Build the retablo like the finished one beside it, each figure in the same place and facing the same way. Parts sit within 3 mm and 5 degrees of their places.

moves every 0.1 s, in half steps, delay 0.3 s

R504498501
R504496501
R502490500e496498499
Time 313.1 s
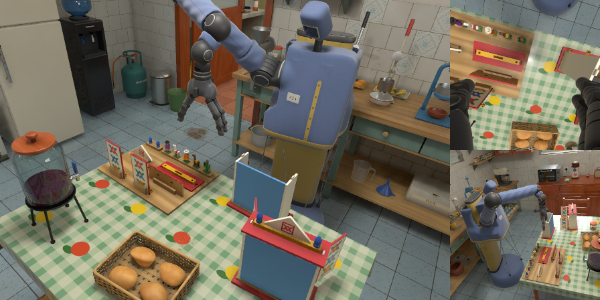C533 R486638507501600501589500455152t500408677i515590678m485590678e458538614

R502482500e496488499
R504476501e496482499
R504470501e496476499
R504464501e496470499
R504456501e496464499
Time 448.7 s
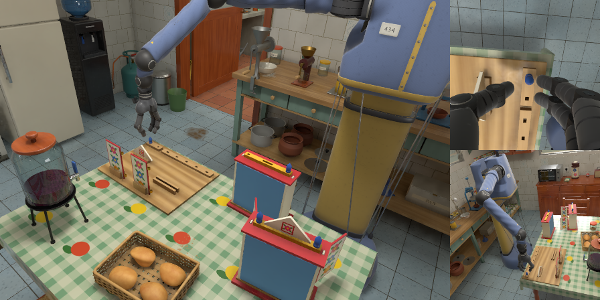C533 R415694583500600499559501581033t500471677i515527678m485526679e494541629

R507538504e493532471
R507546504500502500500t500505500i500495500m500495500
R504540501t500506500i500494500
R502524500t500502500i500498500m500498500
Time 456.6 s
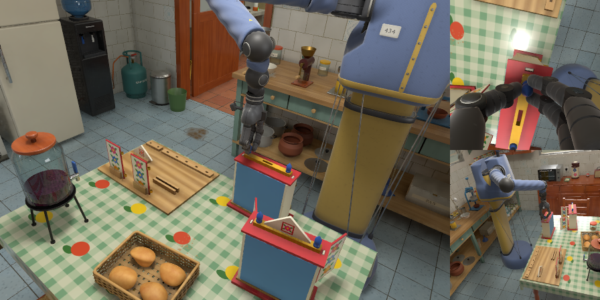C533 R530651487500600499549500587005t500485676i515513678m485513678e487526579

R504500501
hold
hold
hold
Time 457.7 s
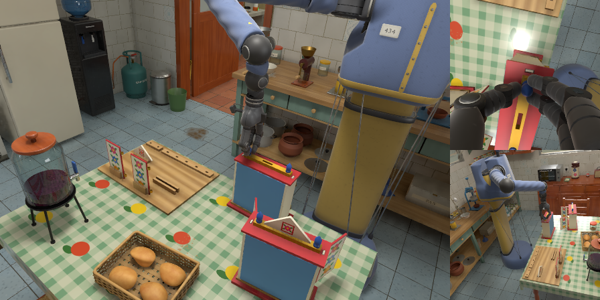C533 R530653487500600499549501587009t500483676i515514678m485514678e487526579

Ri500502500
R504490501t500496500i500505500m500505500
R504480501
R500460502
R495440505e502472523
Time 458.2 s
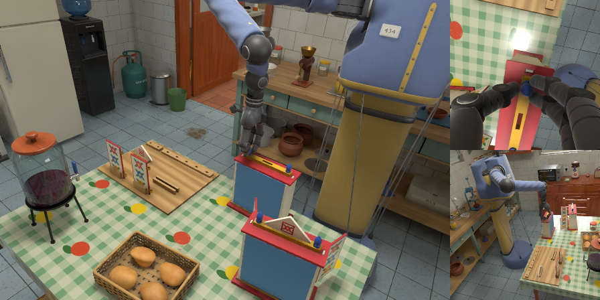C533 R530653487500600499549501587014t500481676i515517678m485518678e487526579

R475448518t500499500i500502500m500501500
R441484539
R414516554500502500500i500501500
R401530564500504500500e506524590
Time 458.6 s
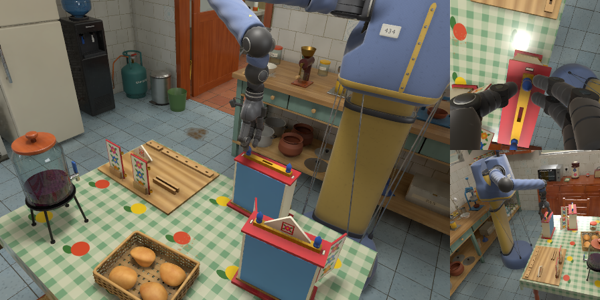C533 R528644487500600499549501587022t500477676i515521678m485522678e487522584

R399534563502504500500e507520578
R402534562e508520572
R404534560501504502500e510524567
R404532562e511522563
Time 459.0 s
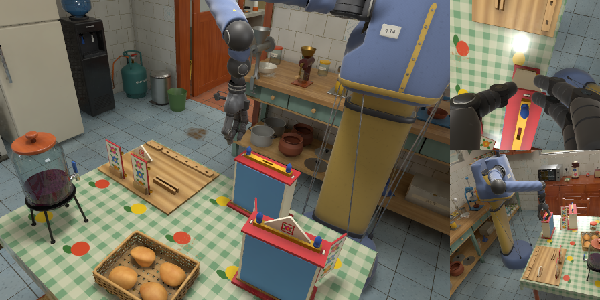C533 R509647499501600499551500586024t500476676i515523678m485522678e488526602

R399532563501504502500e510518550
R401532564e509514544
R399536563500504502500e509514537
R399534563500504502500
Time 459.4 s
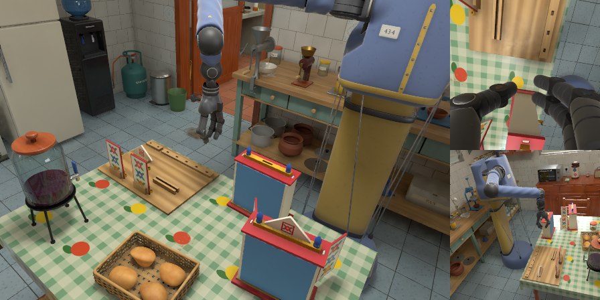C533 R490654510501600500553500585024t500476676i515523678m485522679e489529612

R399532563501504502500
R401532564
R401532564501502502500
R399532563501504502500e496506493
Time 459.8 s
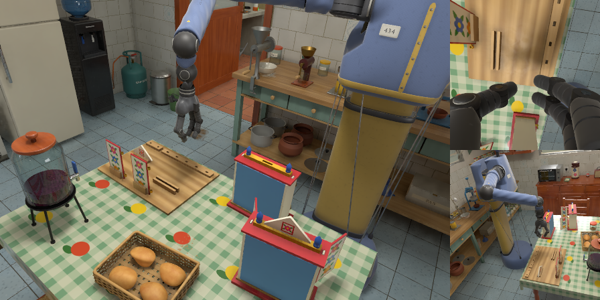C533 R468662523502600500555499584024t500476676i515523678m485522679e491532620

R401532564e494506484
R399532563500504502500e493510478
R401534564e489514468
R400530561501502502500
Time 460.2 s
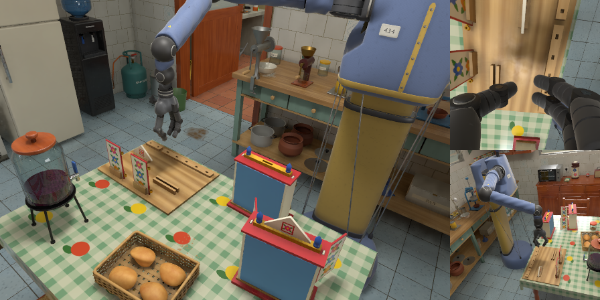C533 R446670536502600500557498582024t500476676i515523678m485522679e492534622

R411536556501502502500
R433546543501502502500
R460546527
R485534509
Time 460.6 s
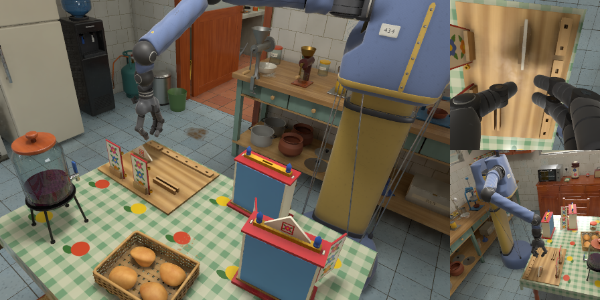C533 R424677549503600500558498581024t500476676i515523678m485522679e490536617

R500520502
hold
hold
hold
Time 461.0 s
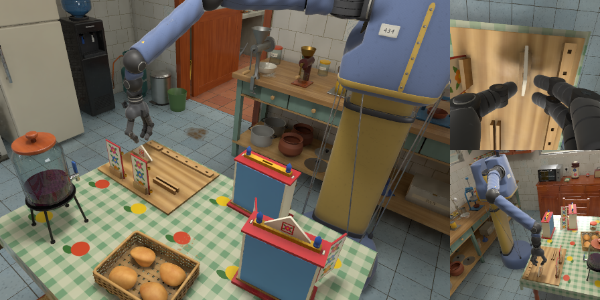C533 R413687555503600501559498581024t500476676i515523678m485522678e489541609

hold
R502506500
R502514500e497530481
R504528501502502500500e498538475
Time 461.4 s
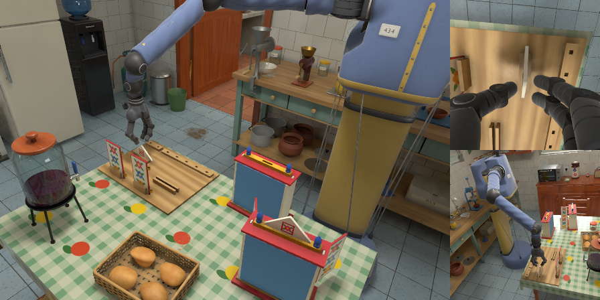C533 R413688555502600501559498581024t500476676i515523678m485522678e489541609

R504540501e498538467
R504542499e497536464
R503536503t500504500i500496500m500496499
R504524501t500503499i500498499
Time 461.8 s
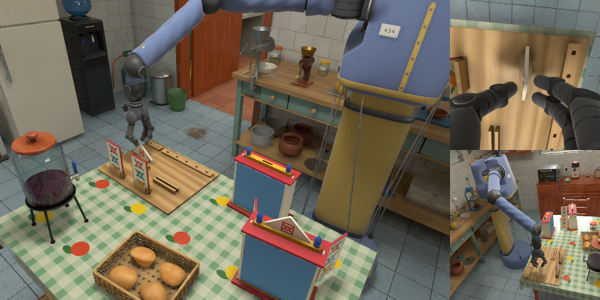C533 R413694555502600502560498580024t500476676i515523678m485522678e489546606

R504514501t500503500i500497500m500497500
R502504500t500503499i500497499m500497499
R502500500t500508497i500494498m500494498
Rt500501500i500499500m500498500
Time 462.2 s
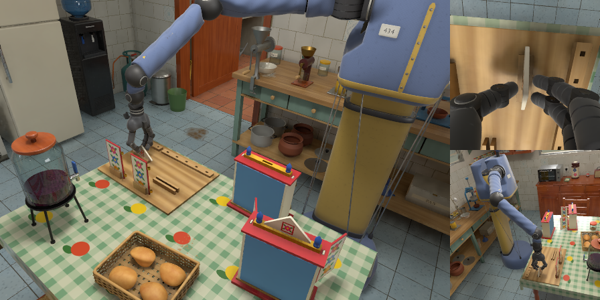C533 R413701555502600502560497580018t500479676i515520678m485519678e489550604

R504496501t500504499i500498499m500496499
Rt500500502i500499501m500498501
Rm500497501
Rt500501501i500498501
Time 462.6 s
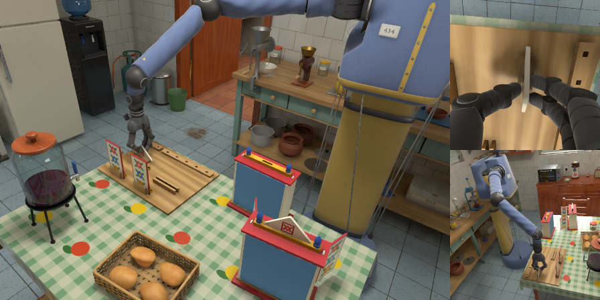C533 R413702555502600502560498580009t500484674i515516676m485515677e489550603

Rt500503501i500497501m500496501
Rt500504500i500497501m500495500
Rt500499500i500496500m500500499
Rt500501500i500499500m500498499
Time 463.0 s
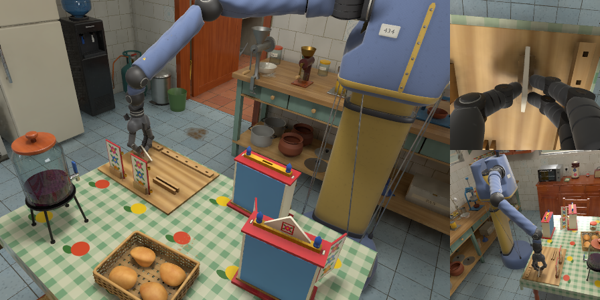C533 R413702555502600502560498580008t500484676i515515677m485514678e489550603

Rt500507497i500496498m500494497
Rt500513495i500493497m500490497
Rt500516493i500490495m500487495
hold
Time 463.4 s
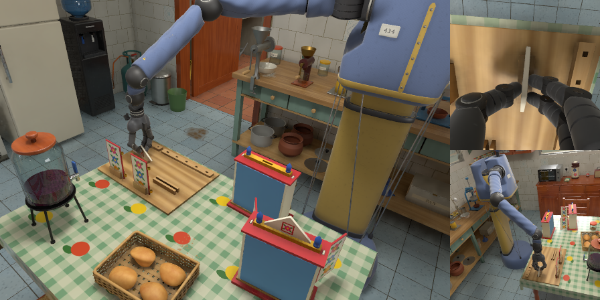C533 R413702555502600502560498580006t500484677i515513678m485512678e489550603

Ri500490496
hold
hold
R504486501
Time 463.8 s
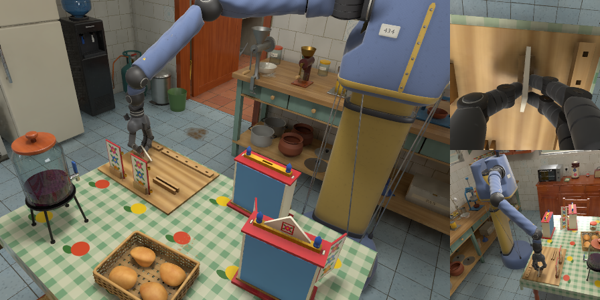C533 R413702555502600502560498580003t500487676i515513677m485511678e489550603

R504472501
R504458501
R504444499
R512422495
R521404489
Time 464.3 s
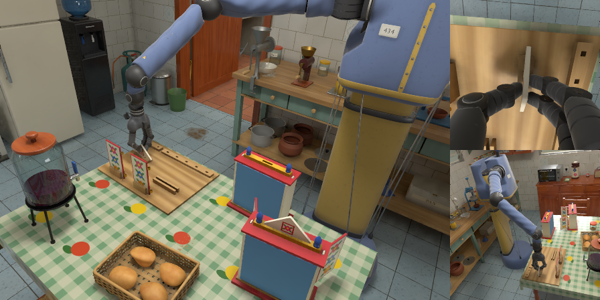C533 R413700555502600502560498580003t500487676i515513678m485511678e489549605

R551406472
R578418454
R597428442e506476526
R600434439e502478515
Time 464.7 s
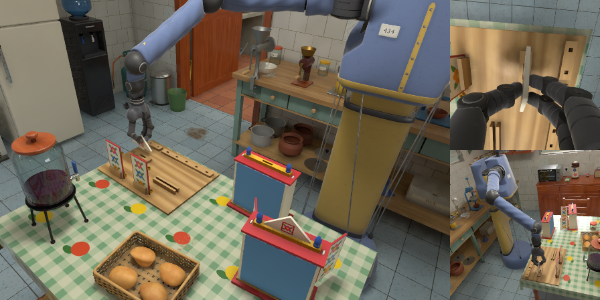C533 R416683553501600501560498580003t500487676i515513678m485511678e490541616

R601438437
R603440437
R602438439
R602438439
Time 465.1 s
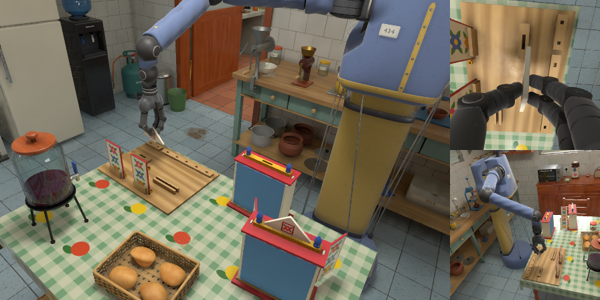C533 R433670543500600502560499580003t500487676i515513678m485511678e492537622

R602438439
R605438438e492484482
R605438438e492478475
R603436437
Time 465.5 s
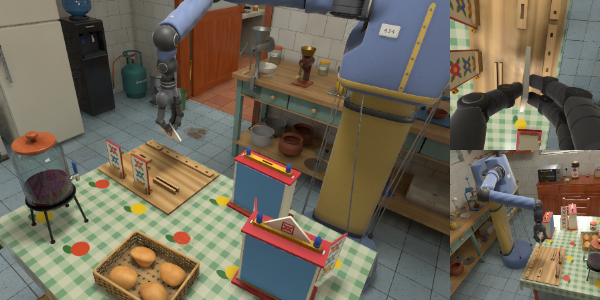C533 R453657531500600502560498580003t500487676i515513678m485511678e493534625

R600438439500502498500
R603436437
R602438439
R602440439e488476443
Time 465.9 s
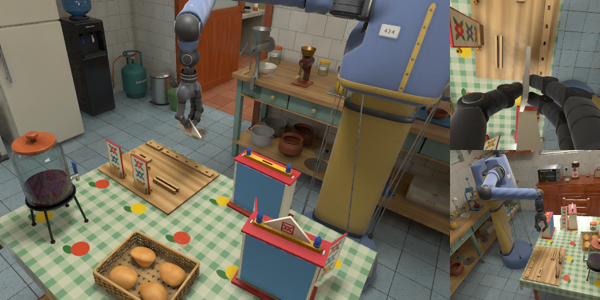C533 R477643517500600502560498580003t500487676i515513678m485511678e491530619

R605444438e488472435
R607450436e489470431
R608466435
R612482432e490482409
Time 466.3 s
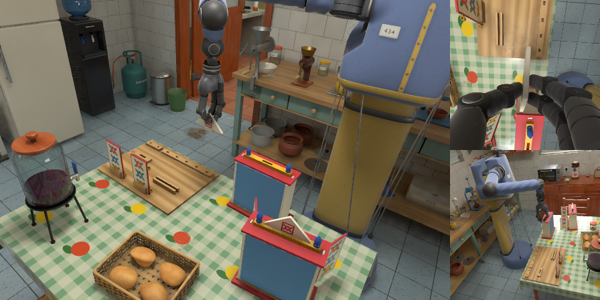C533 R498630505500600502560499580003t500487676i515513678m485511678e489525607

R614502432e498454394
R614520434e507424384
R607530436e511438385
R602536439e510474389
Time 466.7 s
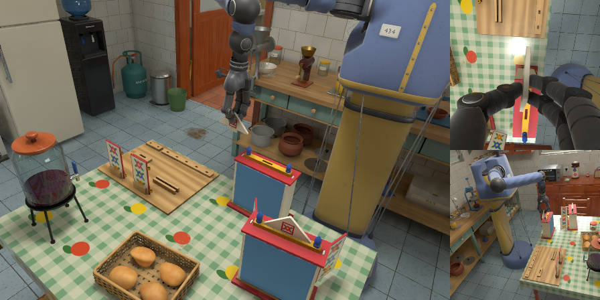C533 R521625491500600502560498580003t500487676i515513678m485511678e488517586

R578554454e506516413
R552564466e501532438
R523554481e500530467
R508536494
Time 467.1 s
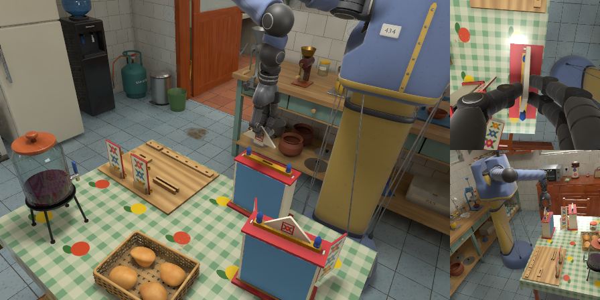C533 R542632478500600503560498580003t500487676i515513678m485511678e491510561

R502516499
hold
hold
hold
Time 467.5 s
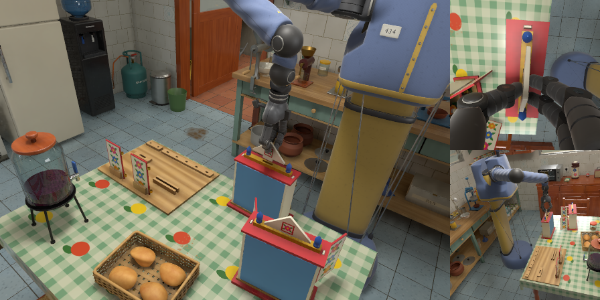C533 R546643475500600503560498580003t500487676i515513678m485511678e491513556

R509498496
R514496493
R517496492
R517496492
